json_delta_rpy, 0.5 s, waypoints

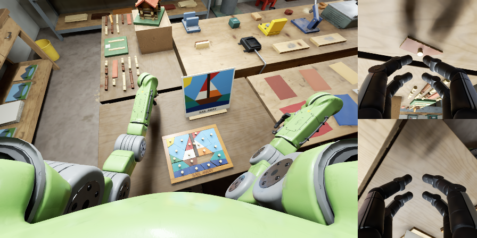R 384 -536 109, 0 0 -100, -82 57 0, 17, tips 18 -16 147, 18 17 146, -18 17 146, -18 -17 147. L 641 196 74, 39 20 -90, -46 89 0, 17, tips 18 17 146, 18 -17 146, -18 -17 147, -18 17 147. Base. Head 0 62. Camera 98 -1 780, 47 0 -88, 0 -100 0

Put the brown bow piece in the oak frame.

{"right": {"position": {"x": -0.2, "y": 0.1, "z": 0.2}, "grip": 0.14, "thumb": {"thumb_x": 0.0, "thumb_y": -0.2, "thumb_z": 0.1}, "index": {"index_x": 0.0, "index_y": -0.3, "index_z": 0.2}, "middle": {"middle_x": 0.0, "middle_y": 0.1, "middle_z": 0.0}, "ring": {"ring_x": 0.0, "ring_y": 0.2, "ring_z": 0.2}}, "left": {"position": {"x": 15.9, "y": 18.3, "z": -6.1}, "rotation": {"roll": 0.9, "pitch": -0.8, "yaw": 9.2}, "thumb": {"thumb_x": 0.0, "thumb_y": -0.6, "thumb_z": 0.0}, "index": {"index_x": 0.0, "index_y": 0.4, "index_z": -0.1}, "middle": {"middle_x": 0.0, "middle_y": 0.1, "middle_z": 0.0}, "ring": {"ring_x": 0.0, "ring_y": -0.1, "ring_z": -0.7}}, "base": {"forward": 0.1, "left": 0.1, "turn_left": 0.0}, "head": {"pan": 0.1, "tilt": -0.2}}
